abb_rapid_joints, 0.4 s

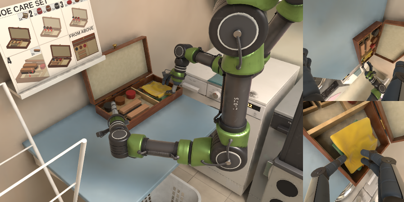R joints 6 15 73 19 -92 19, 623 -233 956, 55 0 -84, 72 -51 47, 34, tips 0 -26 145, 12 25 146, -12 25 147. L joints 26 -11 97 85 -63 103, 505 213 1031, 45 -54 -71, 69 -29 66, 126, tips 0 103 127, 12 -101 129, -12 -100 130. Torso joints 839. Base. Camera -179 808 1815, 53 -61 -59, -75 -66 -1
T_ROB_R: MoveAbsJ [5.8,14.7,73.3,18.7,-92.4,19.3], vmax, fine, tool0;
T_ROB_R: g_MoveTo 34.1;
T_ROB_R: Set_thumb [0.0,-26.1,145.4];
T_ROB_R: Set_index [11.5,25.3,146.3];
T_ROB_R: Set_middle [-11.5,25.0,146.7];
T_ROB_L: MoveAbsJ [26.1,-11.1,97.0,84.7,-63.0,102.7], vmax, fine, tool0;
T_ROB_L: g_MoveTo 126.1;
T_ROB_L: Set_thumb [0.0,103.5,126.7];
T_ROB_L: Set_index [11.5,-101.4,129.2];
T_ROB_L: Set_middle [-11.5,-100.5,129.8];
Set_torso [838.8];
Set_base [0.0,0.0,0.0];

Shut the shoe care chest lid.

T_ROB_R: MoveAbsJ [5.5,11.8,79.5,18.8,-95.5,20.7], vmax, fine, tool0;
T_ROB_R: g_MoveTo 34.4;
T_ROB_R: Set_thumb [0.0,-26.2,145.3];
T_ROB_R: Set_index [11.5,25.4,146.2];
T_ROB_R: Set_middle [-11.5,25.0,146.6];
T_ROB_L: Set_thumb [0.0,103.5,126.1];
T_ROB_L: Set_index [11.5,-102.4,128.2];
T_ROB_L: Set_middle [-11.5,-102.6,127.6];
